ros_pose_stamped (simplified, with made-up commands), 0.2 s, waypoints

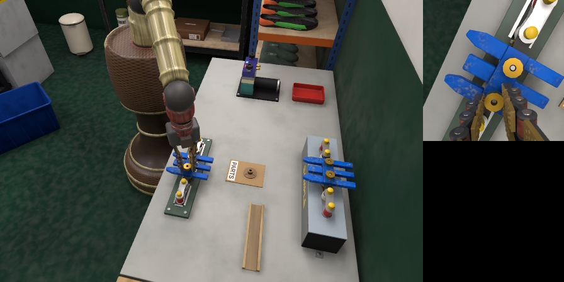R 363 -671 883, 1 0 -100, 89 45 1, 23. Base. Camera 544 -1264 1623, -11 69 -72, 99 16 0
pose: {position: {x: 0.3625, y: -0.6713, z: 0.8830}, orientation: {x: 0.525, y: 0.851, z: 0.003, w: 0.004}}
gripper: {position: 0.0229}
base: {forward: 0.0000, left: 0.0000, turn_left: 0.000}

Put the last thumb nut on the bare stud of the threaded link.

pose: {position: {x: 0.3614, y: -0.6707, z: 0.8829}, orientation: {x: 0.703, y: 0.711, z: -0.001, w: 0.001}}
gripper: {position: 0.0015}
base: {forward: 0.0000, left: 0.0002, turn_left: 0.000}
